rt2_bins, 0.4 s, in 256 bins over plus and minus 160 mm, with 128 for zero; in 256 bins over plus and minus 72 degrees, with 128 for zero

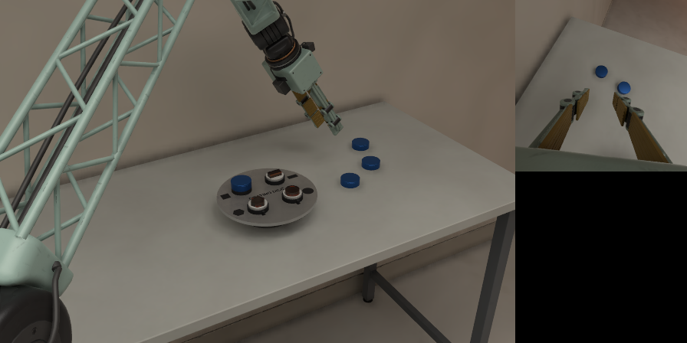R 1094 -281 123, 30 -41 -86, -72 -69 7, 62. Base. Camera -280 -337 787, 85 15 -51, 15 -99 -4

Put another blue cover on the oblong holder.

0 181 74 104 133 127 131 165 128 128 128
